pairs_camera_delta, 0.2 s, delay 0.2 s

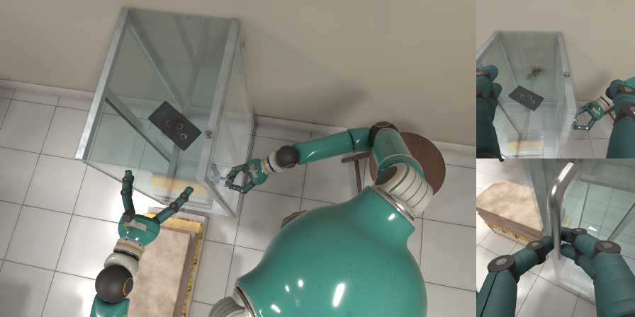R -21 88 1274, -76 40 51, -28 -91 29, 1, tips 0 -9 145, 12 7 146, -12 12 147. L -189 63 859, 25 -80 54, 97 22 -13, 126, tips 0 75 145, 12 -74 147, -12 -74 147. Camera 1292, -9 -27 -96

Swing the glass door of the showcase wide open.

R: position x=+72 y=+1 z=-7 rotation rx=-0.6 ry=-0.9 rz=-4.0 grip=-1 thumb thumb_x=+0 thumb_y=+21 thumb_z=-12 index index_x=+0 index_y=-16 index_z=-8 middle middle_x=+0 middle_y=-20 middle_z=-9 | L: position x=+1 y=+0 z=-1 rotation rx=+0.0 ry=-0.1 rz=+0.0
